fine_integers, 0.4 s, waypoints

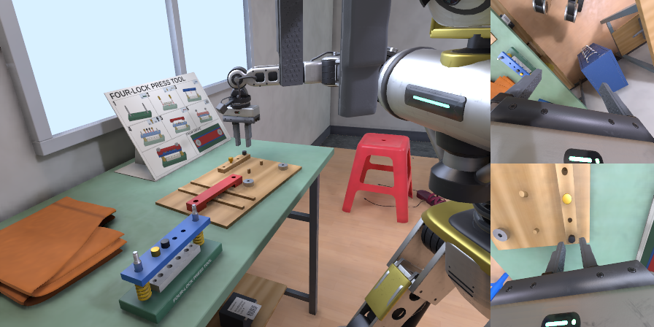R 283 -615 67, 0 0 -100, 78 -63 0, 28. L 361 180 382, 0 0 -100, 0 100 0, 110. Base. Camera 462 421 424, -16 -91 -38, -98 20 -7
28334,-61509,6729,-28302,-13592,45,2758,36105,18025,38153,1,-31414,-4,11000,0,0,0

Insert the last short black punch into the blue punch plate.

28248,-61411,3965,-28291,-13581,51,2758,36104,18024,38161,0,-31414,-3,11000,-10,7,0
